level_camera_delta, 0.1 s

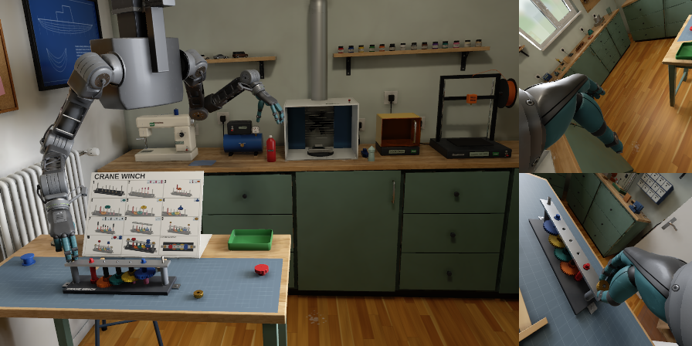R -587 556 1132, 0 100 0, 43 0 -90, 20, tips 15 29 124, 24 63 125, 6 64 125, -10 43 56. L 27 306 1926, 0 100 0, -81 0 59, 96, tips 15 12 123, 21 -106 124, 4 -106 125, -13 -107 122. Base. Camera 660, -1 28 96, 100 5 0

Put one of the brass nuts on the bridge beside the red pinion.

R500501500500493500486t500501500i500499500m500499500r500500500 L500500500 B500500500
